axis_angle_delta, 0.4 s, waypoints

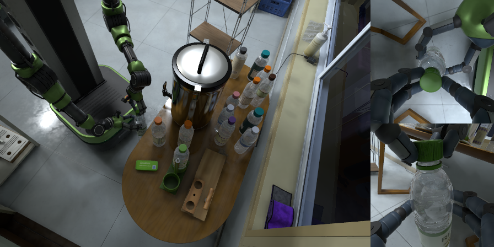R 371 24 349, 69 70 -19, 71 -60 36, 50, tips 0 -34 145, 12 34 146, -12 33 147. L 353 47 422, 29 -22 -93, -95 -1 -30, 21, tips 0 19 144, 12 -19 146, -12 -18 145. Base. Camera 867 -315 1435, -24 41 -88, 77 63 9

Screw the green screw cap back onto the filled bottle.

right position: 0.0 0.0 0.1; rotation: -0.34 -0.92 0.20 0.2; gripper: 3.5; thumb: 0.0 1.7 -0.4; index: 0.0 -1.4 -0.3; middle: 0.0 -1.3 -0.3
left position: 0.1 0.2 -0.1; rotation: 0.30 -0.21 -0.93 57.6; gripper: 0.6; thumb: 0.0 -2.4 -1.1; index: 0.0 2.3 -0.9; middle: 0.0 1.9 -0.7
base: 0.0 0.0 0.0
